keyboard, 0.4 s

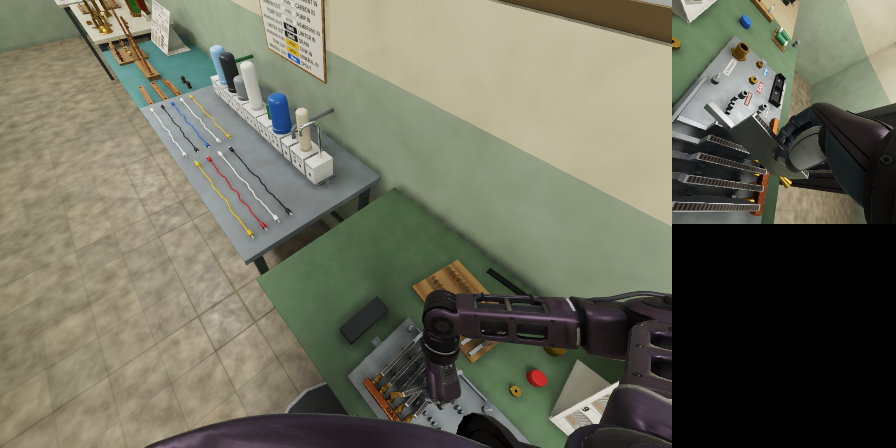R 195 637 55, -19 98 -2, 33 5 -94, 5, tips 14 33 103, 18 50 104, 4 50 103, -9 34 55, -18 32 50. Base. Camera 795, 0 80 59, 100 0 0

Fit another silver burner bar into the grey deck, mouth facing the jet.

> d33 f13 s23 k4 q19 l2 x5
